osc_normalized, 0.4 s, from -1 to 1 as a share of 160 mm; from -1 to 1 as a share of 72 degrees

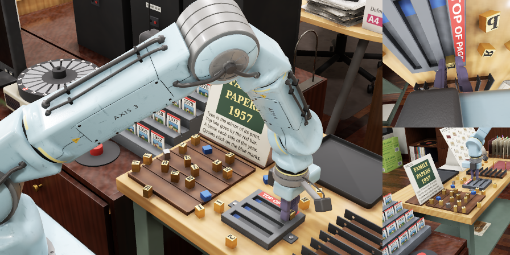R 557 -218 23, 0 0 -100, 100 0 0, 16. Base. Camera -195 -706 769, 60 61 -53, 71 -70 -1

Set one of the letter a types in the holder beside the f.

[-0.004, 0.001, 0.007, -0.001, -0.002, 0.000, 0.14, 0.000, 0.000, 0.000]
